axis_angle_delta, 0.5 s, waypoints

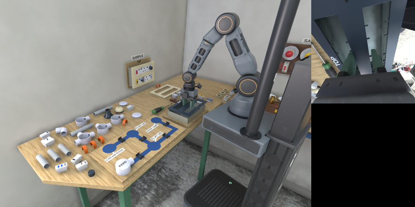R 366 88 81, -3 -4 -100, -99 -16 4, 42. Base. Camera -288 922 626, 68 -57 -46, -65 -76 0

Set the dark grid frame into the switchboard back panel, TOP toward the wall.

position: 0.4 0.4 -0.8; rotation: -0.52 -0.85 0.01 0.1; gripper: 2.5
base: 0.0 0.0 0.0
